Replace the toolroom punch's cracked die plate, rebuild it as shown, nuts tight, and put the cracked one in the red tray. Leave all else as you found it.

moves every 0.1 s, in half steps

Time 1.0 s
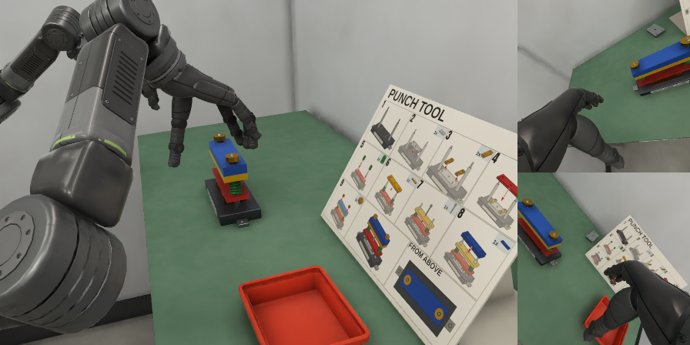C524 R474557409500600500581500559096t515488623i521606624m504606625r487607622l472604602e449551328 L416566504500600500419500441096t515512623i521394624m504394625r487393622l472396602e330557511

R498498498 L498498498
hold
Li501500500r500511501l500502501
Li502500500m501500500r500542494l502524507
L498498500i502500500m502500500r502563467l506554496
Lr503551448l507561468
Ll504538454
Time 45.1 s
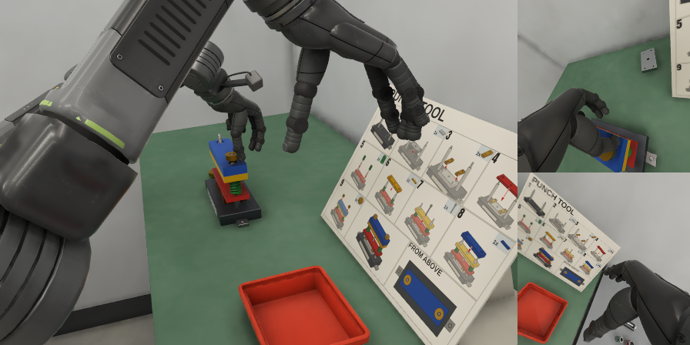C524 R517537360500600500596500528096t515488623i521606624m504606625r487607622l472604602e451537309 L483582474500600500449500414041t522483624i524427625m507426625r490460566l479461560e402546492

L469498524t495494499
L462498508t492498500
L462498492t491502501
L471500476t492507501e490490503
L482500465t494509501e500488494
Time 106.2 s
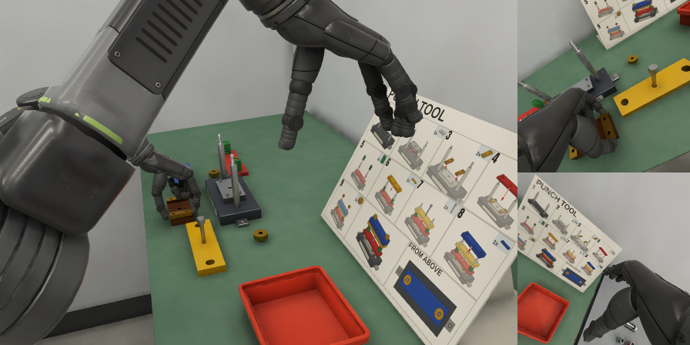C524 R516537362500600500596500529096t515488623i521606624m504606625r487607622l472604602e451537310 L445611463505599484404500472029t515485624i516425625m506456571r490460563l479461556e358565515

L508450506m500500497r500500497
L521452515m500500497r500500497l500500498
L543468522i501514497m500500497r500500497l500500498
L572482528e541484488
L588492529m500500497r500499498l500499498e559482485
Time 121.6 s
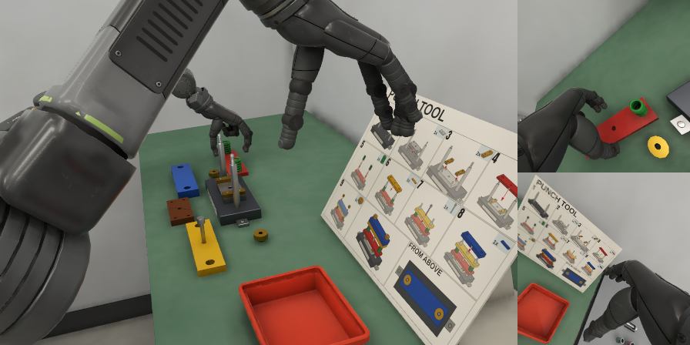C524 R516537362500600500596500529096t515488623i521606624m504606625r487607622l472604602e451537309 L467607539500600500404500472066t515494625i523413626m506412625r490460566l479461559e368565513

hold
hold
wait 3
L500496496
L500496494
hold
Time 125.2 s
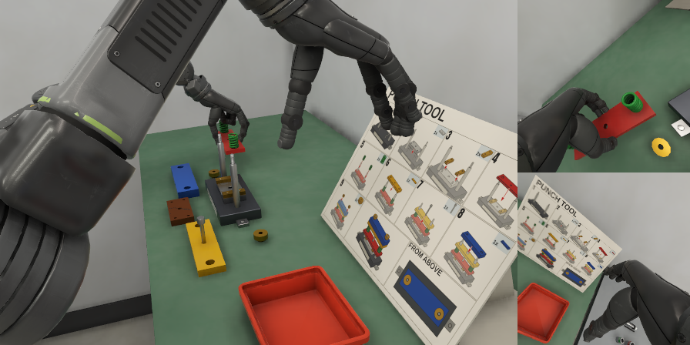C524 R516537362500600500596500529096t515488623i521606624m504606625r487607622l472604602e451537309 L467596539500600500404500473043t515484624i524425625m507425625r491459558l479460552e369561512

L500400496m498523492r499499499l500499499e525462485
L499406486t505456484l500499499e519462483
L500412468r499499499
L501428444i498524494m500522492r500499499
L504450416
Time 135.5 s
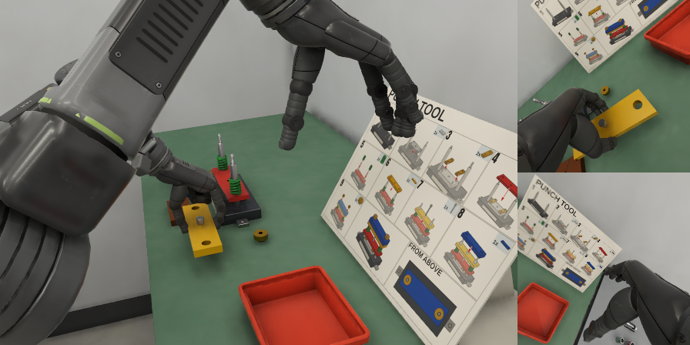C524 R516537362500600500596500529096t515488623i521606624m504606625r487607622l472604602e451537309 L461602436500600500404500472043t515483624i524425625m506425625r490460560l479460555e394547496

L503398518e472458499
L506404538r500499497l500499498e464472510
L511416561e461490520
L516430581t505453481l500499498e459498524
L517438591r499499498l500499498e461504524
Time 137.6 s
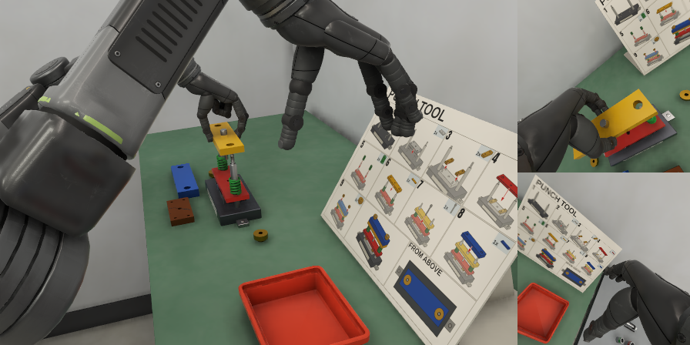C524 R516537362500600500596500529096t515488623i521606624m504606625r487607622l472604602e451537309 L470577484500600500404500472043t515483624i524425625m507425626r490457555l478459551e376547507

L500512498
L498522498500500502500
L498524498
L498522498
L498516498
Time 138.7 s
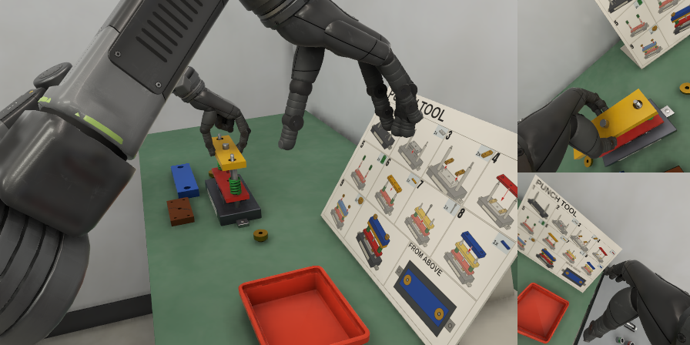C524 R516537362500600500596500529096t515488623i521606624m504606625r487607622l472604602e451537309 L471585484498600501404498472043t515483624i524425625m507425626r490457555l478459551e376551508

L498522498e502502500
L498526498
L498518500
L498512500
L498510498
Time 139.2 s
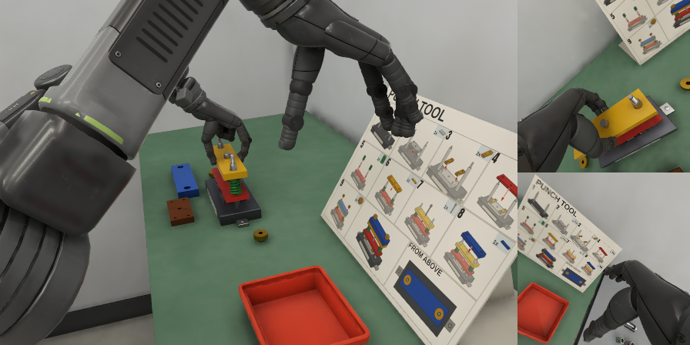C524 R516537362500600500596500529096t515488623i521606624m504606625r487607622l472604602e451537309 L471591484498600501404498472043t515483624i524425625m507425626r490457555l478459551e376552508

L498506498
hold
hold
Lt502477495i498512498m499512497
Lt500501500i500501500m500501500
Li500499500m500499500
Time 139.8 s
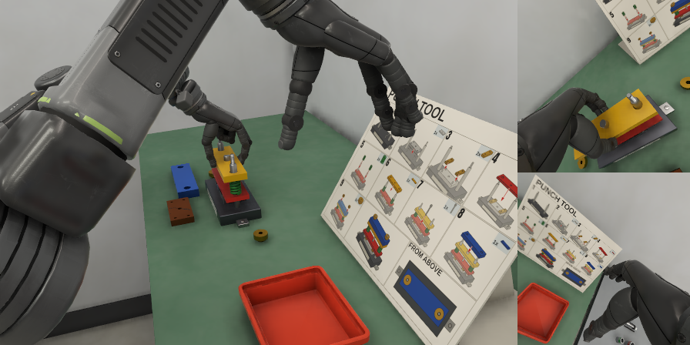C524 R516537362500600500596500529096t515488623i521606624m504606625r487607622l472604602e451537309 L471592484498600501404499472046t515486624i524424626m507424626r490457555l478459551e376552508

Lt500501500i500498500m500498500
Lt500501500i500498500m500498500
L496494500i500497500m500497500
L498474500t500507500i500492500m500493500r500500503l500500502
L498450500t500510500i500488500m500488500r500501504l500501503
L496426500t500507500i500492500m500492500r500502507l501502506
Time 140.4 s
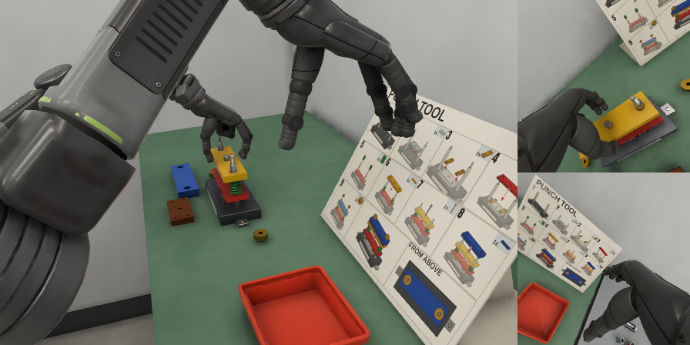C524 R516537362500600500596500529096t515488623i521606624m504606625r487607622l472604602e451537309 L471587484498600501404498472062t515492625i524415626m507415626r490458558l478459553e376551508

L488414505i500497500r500501504e499466488
L471422522l500500503
L454446538t500499500r500500502l500500502
L435478560
L424500570500500498500r500500502
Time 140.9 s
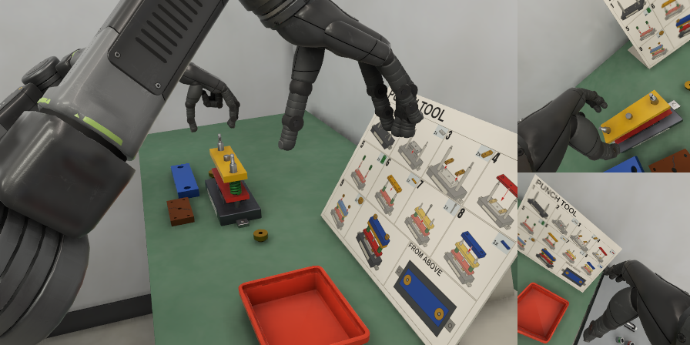C524 R516537362500600500596500529096t515488623i521606624m504606625r487607622l472604602e451537309 L462572491498600502404499472068t515495625i524412626m507412626r490459563l478460558e368548509

L418514574498500498500r500500502l500500501
L418518570498500498500
L421530568
L431544560r500501501
L452568543500500500500
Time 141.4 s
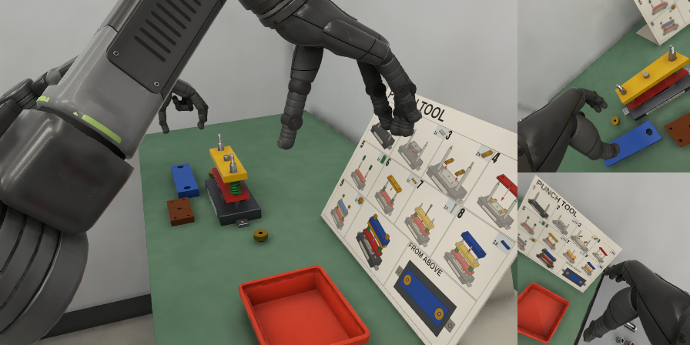C524 R516537362500600500596500529096t515488623i521606624m504606625r487607622l472604602e451537310 L442580510500600500404500472067t515494625i524412626m507412626r490459565l478460559e347561515

L471590524
L486602509
L494600500
L498578498
L498556498
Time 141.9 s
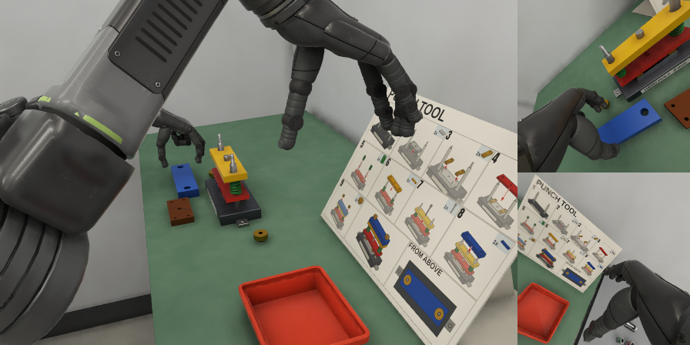C524 R516537362500600500596500529096t515488623i521606624m504606625r487607622l472604602e451537310 L438604513500600500404500472067t515494625i524412626m507412626r490460566l478460559e338570516

L500528496
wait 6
L500496498
hold
hold
hold
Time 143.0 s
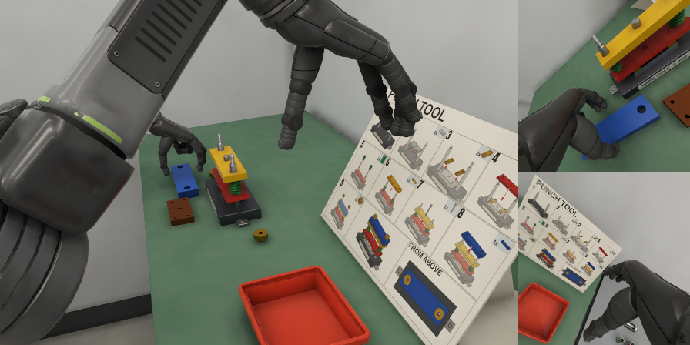C524 R516537362500600500596500529096t515488623i521606624m504606625r487607622l472604602e451537310 L438607513500600500404500472067t515494625i524412626m507412626r490460566l478460559e338571516

L496512496
L496526498
L496534498
L498530498
L498518498
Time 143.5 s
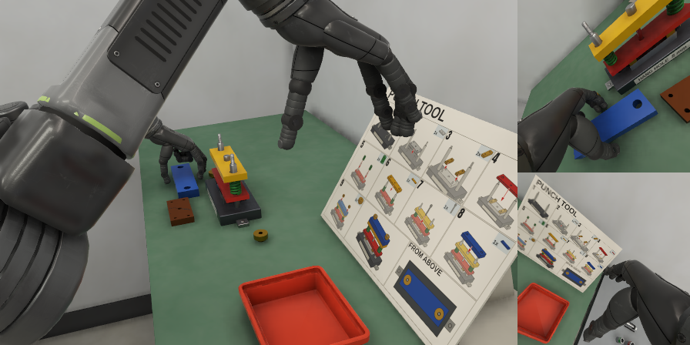C524 R516537362500600500596500529096t515488623i521606624m504606625r487607622l472604602e451537310 L438614513500600500404500472067t515494625i524412626m507412626r490460566l478460559e337572516

hold
hold
hold
Lt500495500i499505500m499505500
Lt500490500i499510500m499511500
Lt500489500i500511500m500512500
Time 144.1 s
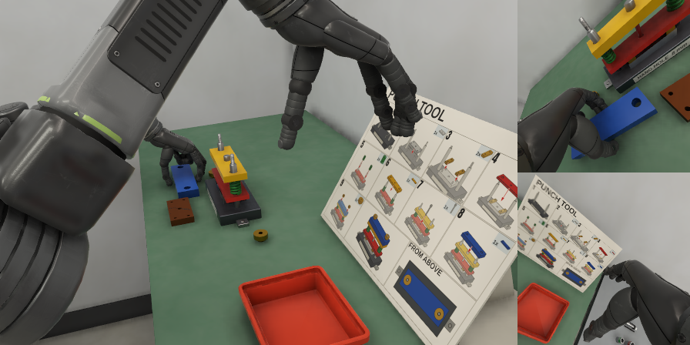C524 R516537362500600500596500529096t515488623i521606624m504606625r487607622l472604602e451537310 L438615513500600500404500472058t515490625i524417626m506416626r490460566l478460559e336572516

Lt500489500i500511500m500513500
Lt500490500m500506500
Lt500493499i499504499m500505498
L498498496t502474494i499512497m500513495r500499498l501500498
Lt504458485i498521494m499522491r500500497
L500484496t505454482i498524494m499524491r500500497l501499497
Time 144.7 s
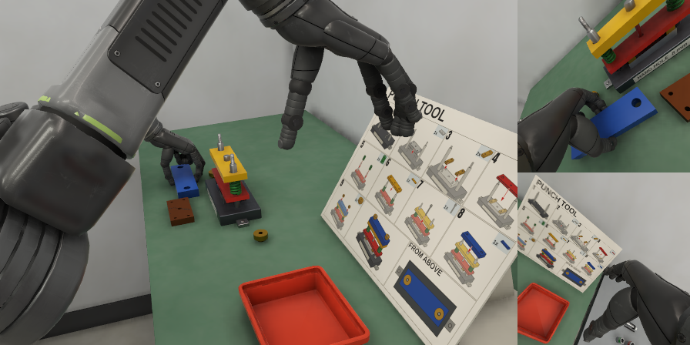C524 R516537362500600500596500529096t515488623i521606624m504606625r487607622l472604602e451537310 L438615513500600500404500472044t515483625i524424625m506424625r490460564l479460558e336572516

L500458496t505452480i497527493m499527490r500500497
L500428498500500498500r500500497l500500498e506484502
L500404498r500500497l500500498e512476499
Re498498500 L506392492m499526490r500500497l500500498e524468501
L519390479e542460500
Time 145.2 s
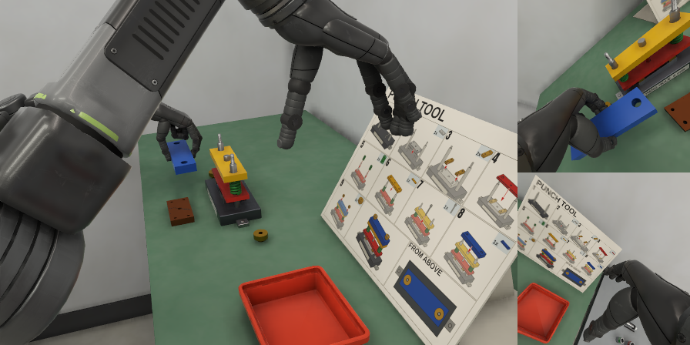C524 R516537362500600500596500529096t515488623i521606624m504606625r487607622l472604602e451536309 L438598513500600500404500472043t515482625i523424625m506424625r490460560l479460554e339568516

L538398462t504455482i499525493m499525491r500499497l500499498
L557410445
L567424432t504457483i499524493m500524491l500499498
L572432428t504457484i498523494m500523492r500499499
L574436426t503458484e587440471
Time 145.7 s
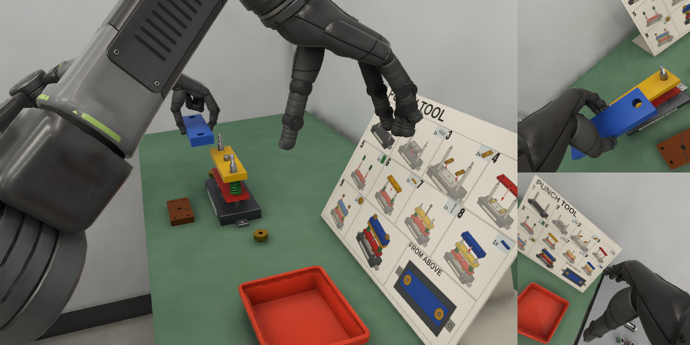C524 R516537362500600500596500529096t515488623i521606624m504606625r487607622l472604602e450536309 L455575498500600500404500472043t515483625i524425625m506424626r490459557l478458551e358555513

L574440426m499522492r499499499e586440463
L567458434e574454464
L557488443e563474471
L540518460e539494484
L519538479
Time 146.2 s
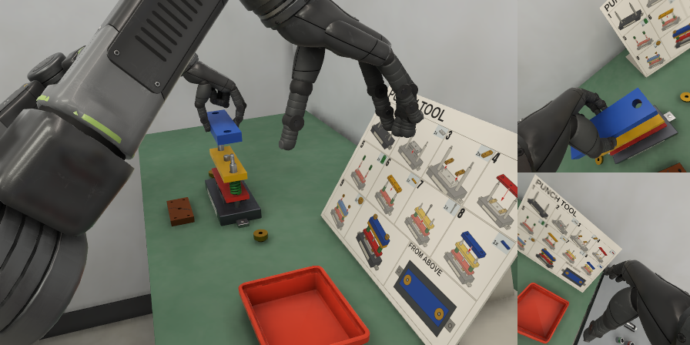C524 R516537362500600500596500529096t515488623i521606624m504606625r487607622l472604602e450536309 L470572484500600500404500472043t515483624i524425625m506424626r490458556l478458551e375545506

L506536492
Lt505457484m500523492r500499499
hold
hold
hold
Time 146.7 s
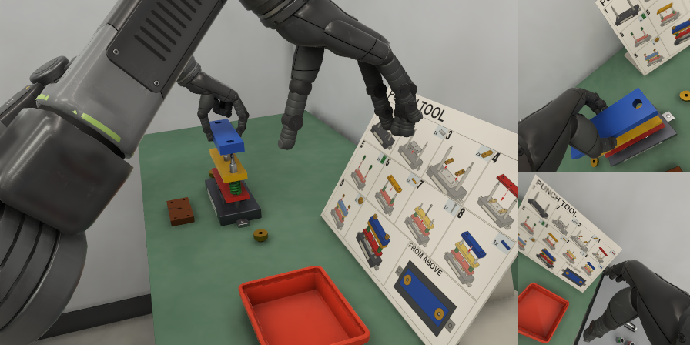C524 R516537362500600500596500529096t515488623i521606624m504606625r487607622l472604602e450536309 L471576484500600500404500472043t515483625i524425625m507424626r490457556l478458551e376547506

L498504498
L498514500498498502500t505458485m498522492
L498526500
L498530500
L498528498
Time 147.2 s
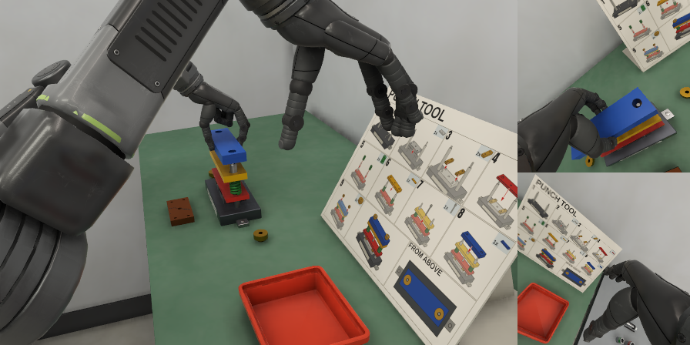C524 R516537362500600500596500529096t515488623i521606624m504606625r487607622l472604602e450536309 L471583484499600499404499471043t515483625i524425625m506424626r490457556l478458551e376549507

L498516498
L498506498
hold
hold
hold
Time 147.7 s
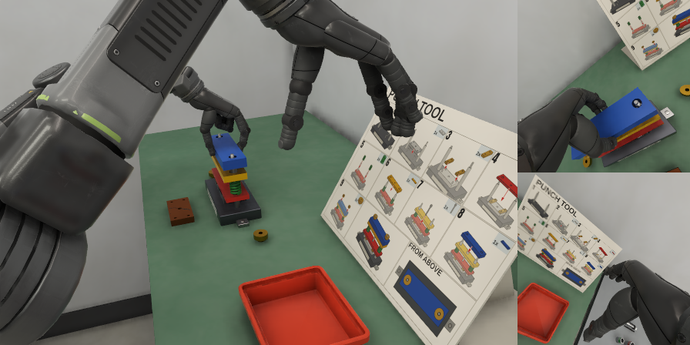C524 R516537362500600500596500529096t515488623i521606624m504606625r487607622l472604602e450536309 L471585484499600499404499471043t515483625i524425625m506424626r490457556l478458551e375551508

L498502498502502500500
L498510498
L498514498500502500500
L498510498
hold
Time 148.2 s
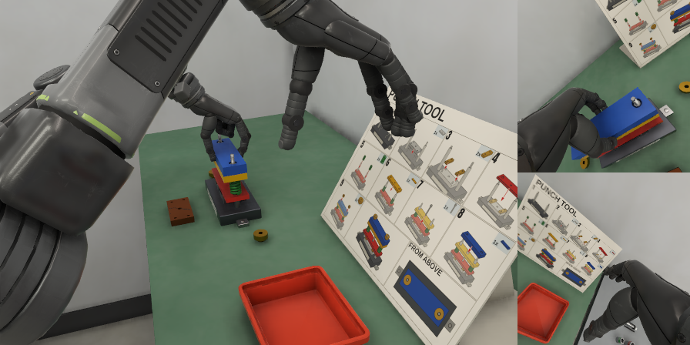C524 R516537362500600500596500529096t515488623i521606624m504606625r487607622l472604602e450536309 L471588484499600499404499472043t515483625i524425625m506424626r490457556l478458551e375552508

hold
L498496498
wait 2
L498498498t502477495i498512498m500512497
Lt500501500i500501500m500501500
L498496498i500499500m500499500
Lt500501500i501498500m500498500
Lt500501500i500498500m500498500
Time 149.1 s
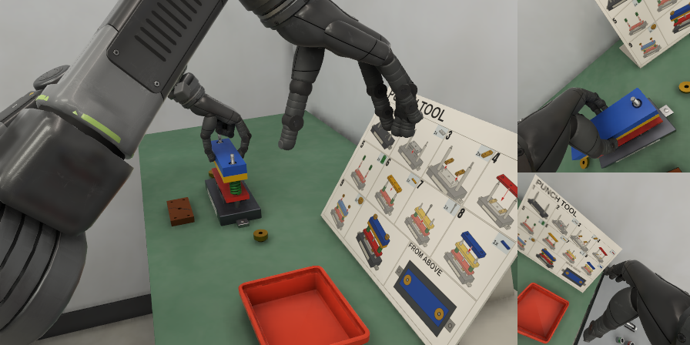C524 R516537362500600500596500529096t515488623i521606624m504606625r487607622l472604602e450536309 L471588484499600499404499472049t515486625i524422625m506422626r490457556l478458551e375552508

L498494498t500501500i500497500m500497500
L498474500t500508499i500492500m500493500r500500503l500501502e502484494
L496454504t500506500i500493500r500501503l501502505
L491452520500494500500t500503500i500497500m500497500r500502507l500501504
L482466543500488500500t500499500i499501500r500501504
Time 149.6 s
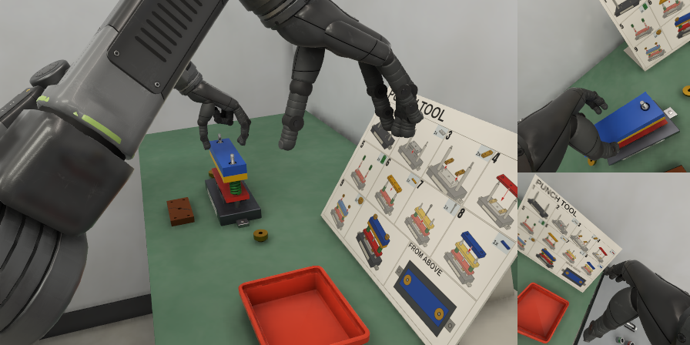C524 R516537362500600500596500529096t515488623i521606624m504606625r487607622l472604602e451537309 L470581485499600499404499471062t515492624i524415626m506416626r490459560l478460555e375549508

L470488574500480500500t500498500r500500504l500500502
L463504596502474500500r500500502
L460512606502470498500t500499500r500500502e455518518
L459518604500470498500r500500502l500500502e457518516
L463534596500474500500r500500502e459526516
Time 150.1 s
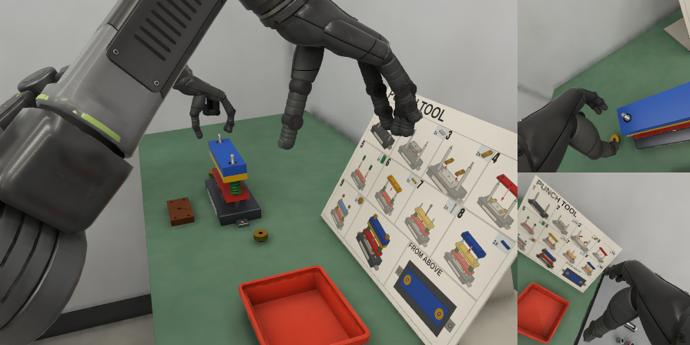C524 R516537362500600500596500529096t515488623i521606624m504606625r487607622l472604602e450536309 L460583512500600499415500448059t515490624i523417626m506416626r490459565l478460558e364553512

Re504504504 L468558580502478500500e469530512
L481584549502486500500r500501501l501500501
L491598520
L496586504l501501501
L496560498
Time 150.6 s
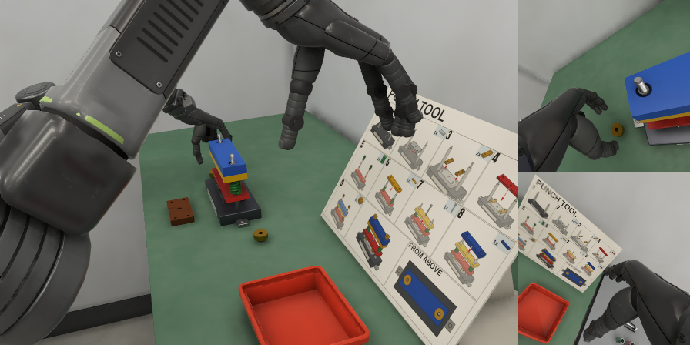C524 R516537362500600500596500529096t515488623i521606624m504606625r487607622l472604602e451537310 L457605521500600500419500441059t515490624i523417626m506416626r490460566l479461559e358562515

L498530496m500500499
hold
hold
hold
L498512498500498500500
L496528498
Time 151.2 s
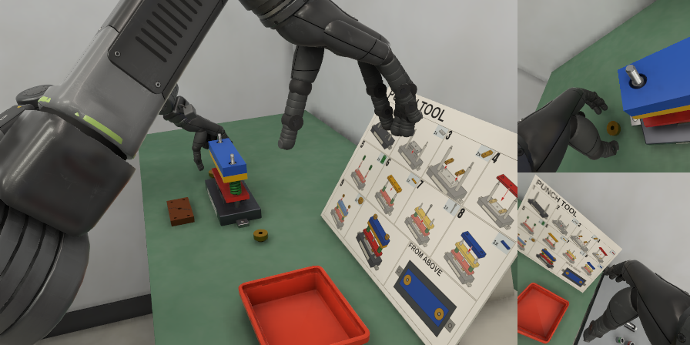C524 R516537362500600500596500529096t515488623i521606624m504606625r487607622l472604602e451537310 L457608521500600500419500441059t515490624i523417626m506416625r490460566l479461560e358563515

L496534498
L498530498
L498516498
hold
hold
Lt500497500i500502500m500502500
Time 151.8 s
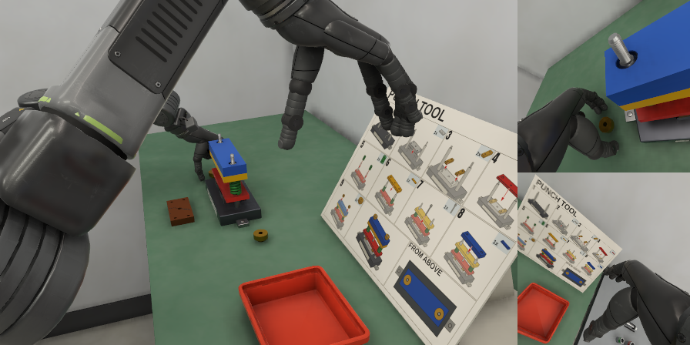C524 R516537362500600500596500529096t515488623i521606624m504606625r487607622l472604602e451537310 L457615521500600500419500441059t515490624i523417626m506416625r490460566l479461560e357566515

Lt500491500i500508500m500508500
L500498498t500488500i500512500m500512500
Lt500489500i500512500m500512500
Lt500490500i500513500m500512500
Lt500490500i500506500m500510500
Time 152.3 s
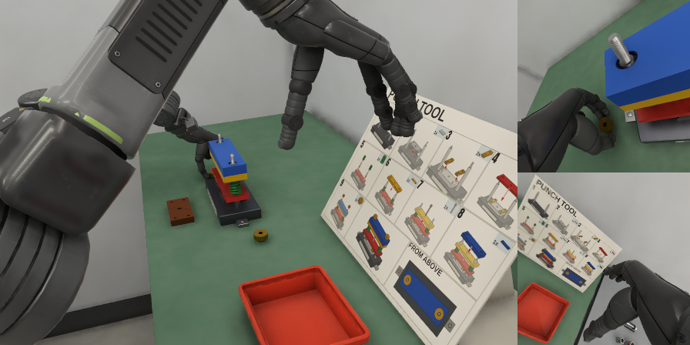C524 R516537362500600500596500529096t515488623i521606624m504606625r487607622l472604602e451537310 L457615521500600500419500441031t515477624i523431626m506431625r490460566l479461560e358566515

Li500506500m500505500
Lt500499500i500504500m500503500
L498498498t500496498i500505499m500502499l500500499
Lt501489497i499507498m500506498r500500497l500500497
L498494498t501482495i499508497m500507497l501500497
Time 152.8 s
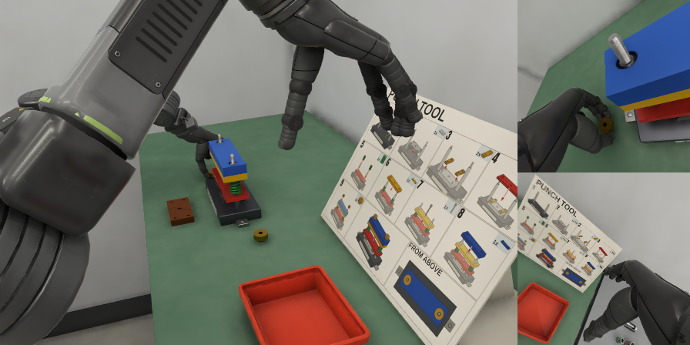C524 R516537362500600500596500529096t515488623i521606624m504606625r487607622l472604602e451537310 L457615521500600500419500441022t515473624i524436626m506436625r490460565l479461559e357566515

L498476498t501486496i499506498m500505498r500500497e502486500
L500452496t501485496i499508498m499507498r500500497l501499497
L501424490500496500500
L505404482500490500500i499509497r500500497
L510396469502484500500t502484496i498510497m500508497r500500497l500500498
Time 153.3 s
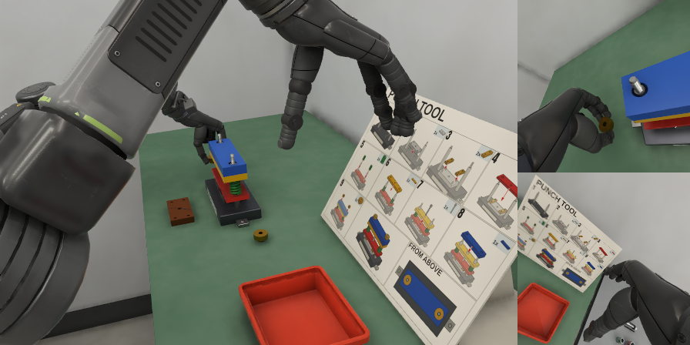C524 R516537362500600500596500529096t515488623i521606624m504606625r487607622l472604602e451537310 L457604520500600500421500439020t515472624i524436626m506437625r490460561l479460555e359561514

L516398459500478500500l500500498e545452482
L519402451500472500500t502483495r500499497l500500498e551444475
L521406447500470500500l500499498e560438467
L521410445500468502500
L521414447500470502500
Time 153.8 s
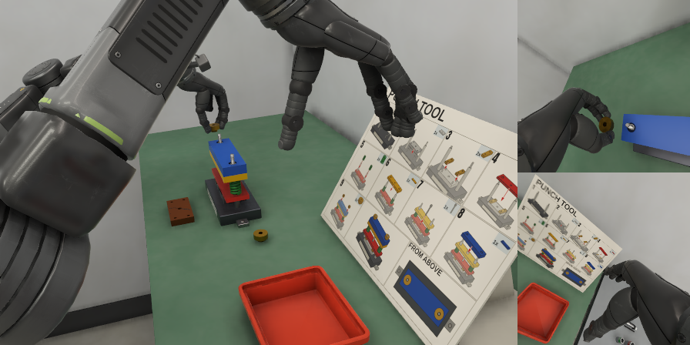C524 R516537362500600500596500529096t515488623i521606624m504606625r487607622l472604602e451537310 L462580509500600500436500423020t515472624i524436626m506437625r490460557l479459552e372547508

L518438453502474500500r500499499l500499499
L512470463502480500500
L505504480500488500500
L501522490500494500500r499498500
L500522496
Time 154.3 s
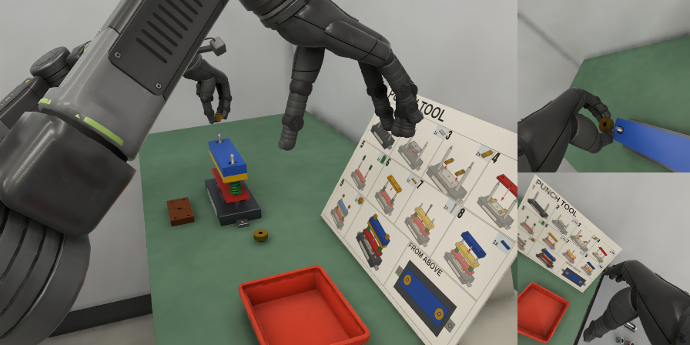C524 R516537362500600500596500529096t515488623i521606624m504606625r487607622l472604602e451537310 L466572500500600500452500412020t515472624i524436626m506437625r490458556l478458551e380542502

hold
hold
hold
L498510500
L498524500
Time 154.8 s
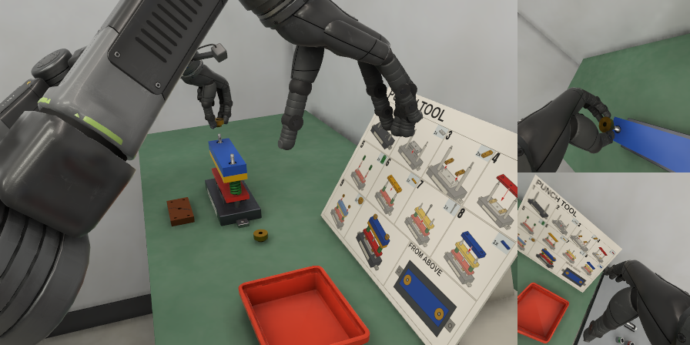C524 R516537362500600500596500529096t515488623i521606624m504606625r487607622l472604602e451537310 L466575500500600500452500412020t515472624i524436626m506437625r490457556l478458551e380543503

L498526500
L498520500e498502502
L498514500
L498512498
L498514498
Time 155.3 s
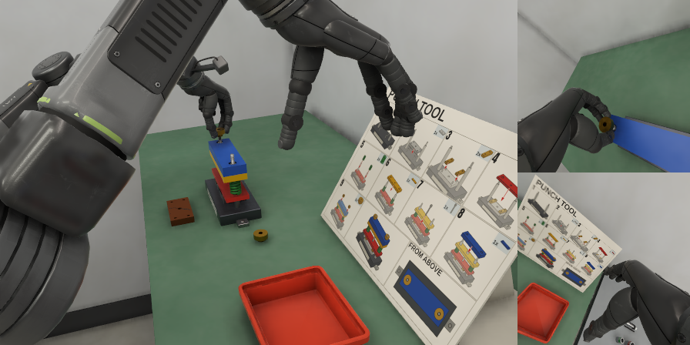C524 R516537362500600500596500529096t515488623i521606624m504606625r487607622l472604602e451537309 L466580500500600500452500412020t515472624i524436626m506437625r490457556l478458551e379544504

L498516498
L498510500
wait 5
L498500498
hold
hold
L498500500498544500500
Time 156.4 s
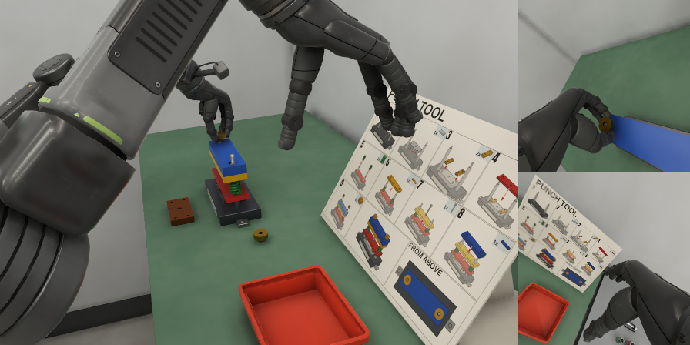C524 R516537362500600500596500529096t515488623i521606624m504606625r487607622l472604602e451537310 L466582500500600500452500412020t515472624i524436626m506437625r490457556l478458551e379546504

L498500498498588500500
L496500500500608500500e442536533
L498500500500602500500
L498498500500566498500
L498498498500528498500
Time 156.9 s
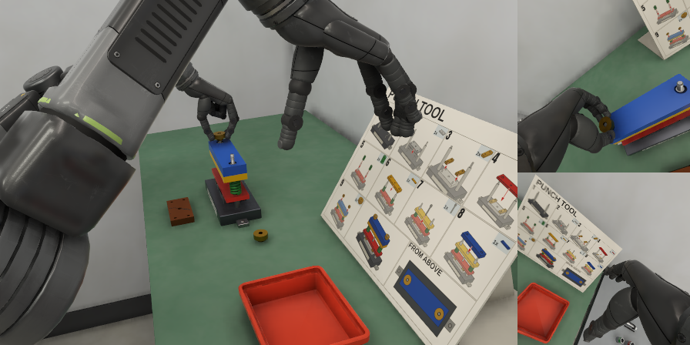C524 R516537362500600500596500529096t515488623i521606624m504606625r487607622l472604602e451537310 L466582500500600500405500469020t517472624i524436626m506438625r490457556l478458551e368553511

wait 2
Lt500487497i499508498m500505498
Lt500496499i500503499m500502499
Lt500501500i500499500m500499500
Lt500501500i500499500m500499500
Lt500502500i499498500m500498500
Lt500502500i500498500m500498500
Lt500506500i500493500m500493500r500501501l500501501
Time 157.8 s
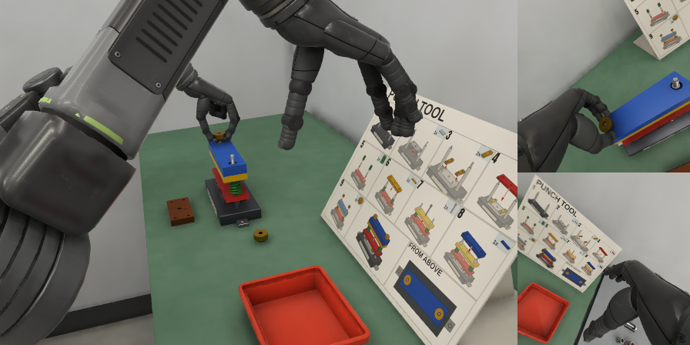C524 R516537362500600500596500529096t515488623i521606624m504606625r487607622l472604602e451537310 L466582500500600500404500472026t517475624i523433626m506435625r490457556l478458551e368554511

Lt499506500i500493500m500491500r500502504
Lt499504500m500493500r500501504l500501504
Lt499501500r500503504l501501503
L500498500r500501506l501501506
L510496501
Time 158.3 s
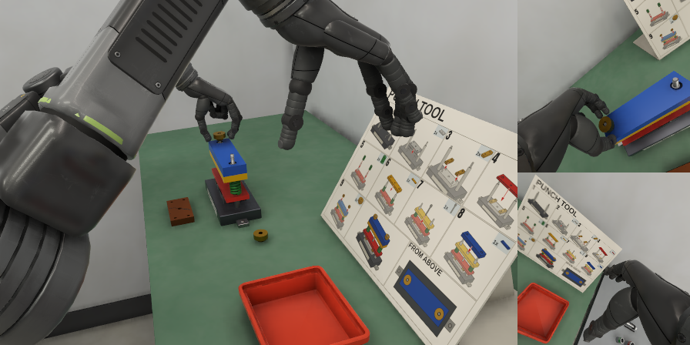C524 R516537362500600500596500529096t515488623i521606624m504606625r487607622l472604602e451537310 L466582500500600500404500472038t516480624i523427626m506426625r490460562l478460555e368554511

L518494505l500501504
L517494515l500500502
L513498525r500500501
L518498529t498495499
L527498523t498491499
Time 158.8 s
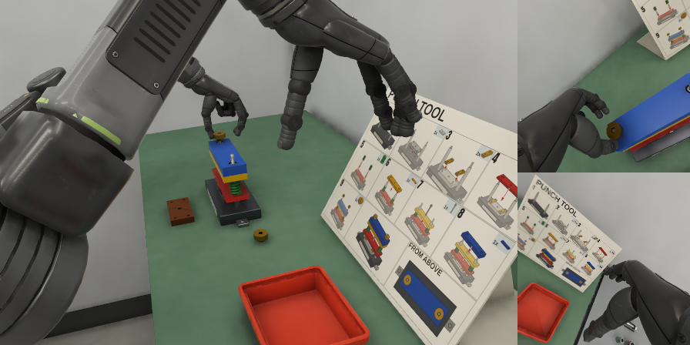C524 R516537362500600500596500529096t515488623i521606624m504606625r487607622l472604602e451537310 L470582505499600500404499472045t515487625i523426626m506426625r490460566l478461559e371553510

L534498506t500490499
L533498488t502490499
L523496473
L512494463t504497500e512490491
L496496464t503501501e504490496
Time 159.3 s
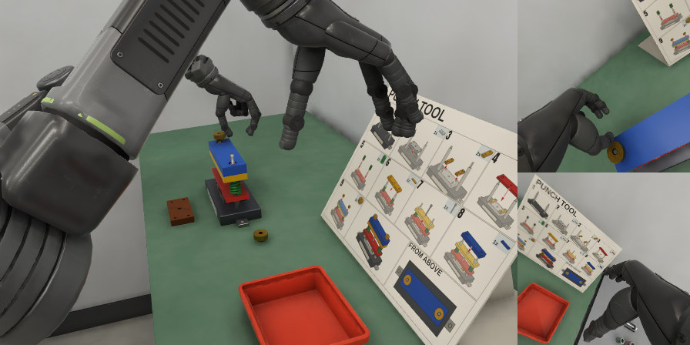C524 R516537362500600500596500529096t515488623i521606624m504606625r487607622l472604602e451537310 L477582503500600500404500472032t513473623i523426626m506426625r490460566l478461559e377552508

L482498467t503504501e488496503
L469498480t502505501e478498507
L464500492t501508501e475506511
L464500510t499509501e473506511
L469500524t496510501e473510511
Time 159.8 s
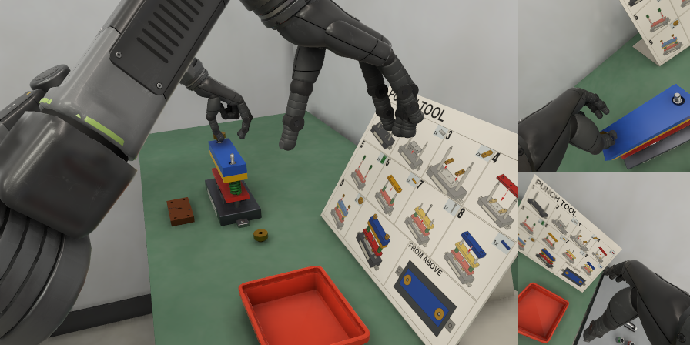C524 R516537362500600500596500529096t515488623i521606624m504606625r487607622l472604602e451537309 L471582498500600500404500472034t521476624i523426626m506426625r490460566l478461559e372552509

L482500535t494508501
L496500540t491505500
L514500535t491499499
L527500523t493494499
L532498504t497494499
